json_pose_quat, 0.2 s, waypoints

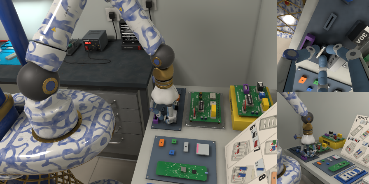R 400 133 16, 0 0 -100, 100 -9 0, 16, tips 0 -16 147, 14 8 146, -14 8 147. Base. Camera 446 -527 629, -16 79 -59, 99 12 -11
{"arm": {"position": [0.400, 0.133, 0.016], "rotation": [0.000, -0.740, -0.673, -0.002], "gripper": 0.016, "thumb": [0.000, -0.016, 0.147], "index": [0.014, 0.008, 0.146], "middle": [-0.014, 0.008, 0.147]}, "base": [0.000, 0.000, 0.000]}

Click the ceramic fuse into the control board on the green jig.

{"arm": {"gripper": 0.007, "thumb": [0.000, -0.011, 0.147], "index": [0.011, 0.006, 0.146], "middle": [-0.009, 0.006, 0.147]}, "base": [0.000, 0.000, 0.001]}
